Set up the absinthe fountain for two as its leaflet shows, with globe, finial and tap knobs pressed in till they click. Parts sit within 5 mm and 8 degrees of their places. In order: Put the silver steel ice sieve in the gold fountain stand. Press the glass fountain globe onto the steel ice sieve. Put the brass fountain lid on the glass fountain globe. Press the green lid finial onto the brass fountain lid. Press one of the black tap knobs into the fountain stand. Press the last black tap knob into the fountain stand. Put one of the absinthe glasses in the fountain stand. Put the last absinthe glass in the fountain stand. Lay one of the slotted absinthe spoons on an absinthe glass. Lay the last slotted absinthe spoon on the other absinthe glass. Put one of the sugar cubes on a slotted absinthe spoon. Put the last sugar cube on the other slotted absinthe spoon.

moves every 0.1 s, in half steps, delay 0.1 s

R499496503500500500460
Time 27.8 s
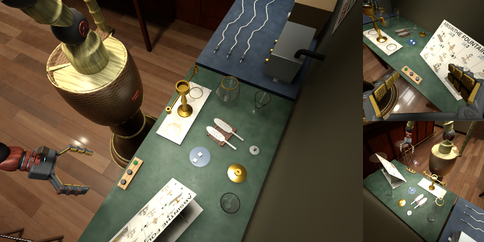C563 R407685295575566499517479404132e370550348

R504498505500496500460
R514500507500490500460
R528504510501480502500
R538506515501470502460
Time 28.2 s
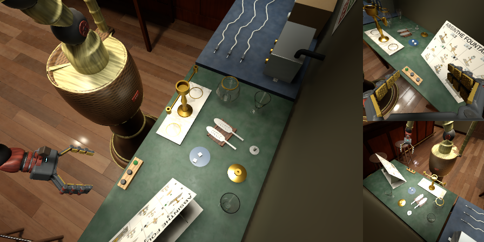C563 R409686295575566502521479405127e371550347

R547508515500464504460
R548510517500464504460
R549508519499464503460
R547508520501462502460
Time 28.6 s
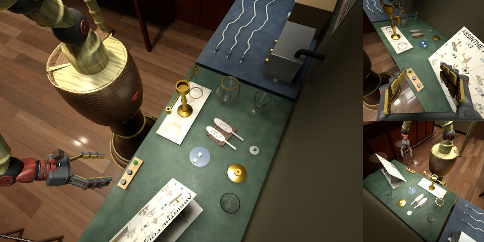C563 R420689299569569523548481415088e380554340

R548508517499462503460
R548510517499462503461
R550510517499462503500
R548510517499462503500
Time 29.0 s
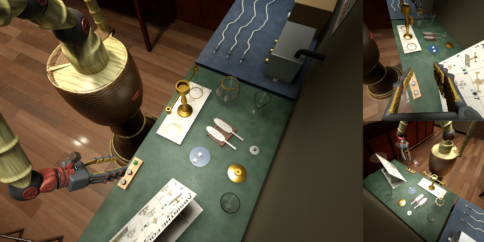C563 R429691301560570539568482429056e388557337

R548508517499464503500
R548508517497464503500
R548508517497462503500
R548508517499462503500
